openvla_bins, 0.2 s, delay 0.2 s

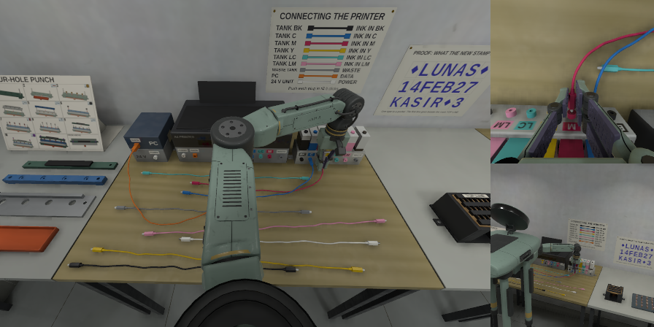R 289 3 741, 0 71 70, -100 0 -1, 11. Base. Head 0 45. Camera 570, 0 -71 -71

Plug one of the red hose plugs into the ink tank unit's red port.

128 125 132 128 128 128 0 128 128 128 128 128
